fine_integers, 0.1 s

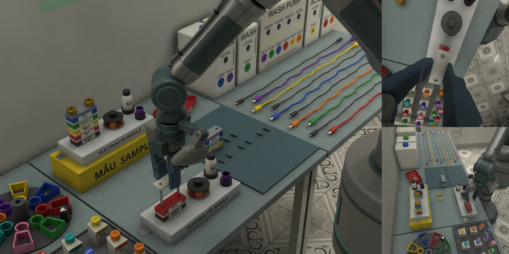R 517 242 142, 1 0 -100, -95 30 -1, 28. Base. Camera 47 1115 943, 36 -75 -55, -91 -42 -2
51708,24238,14169,-18516,25327,-66,2782,0,0,0

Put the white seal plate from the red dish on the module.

51699,24276,13537,-18507,25317,-52,2372,-3,8,1
